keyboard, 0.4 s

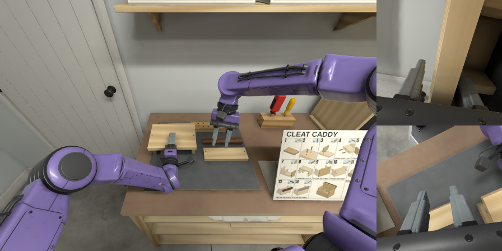R 120 433 370, -9 94 -33, -97 -1 25, 34. L -74 536 481, 0 -3 100, 0 100 3, 44. Base. Head -15 43. Camera 656, 0 68 73, 100 0 0

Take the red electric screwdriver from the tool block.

L> r1 s13
